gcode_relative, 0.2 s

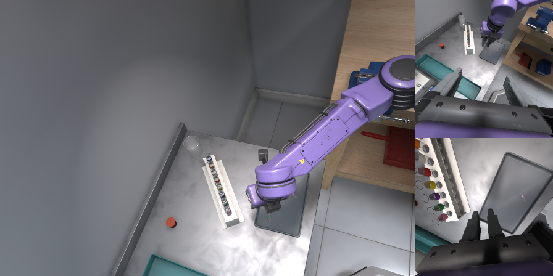R 540 -175 86, 19 -3 -98, -80 -58 -14, 20. L 435 71 261, 30 -68 -67, -92 -38 -2, 94. Camera 440 69 884, 34 -42 -84, -92 -34 -20

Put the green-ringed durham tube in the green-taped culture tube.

T1 G91 G1 X-9.1 Y-0.7 Z-23.5 A0.9 B5.6 C-4.0 S20.0
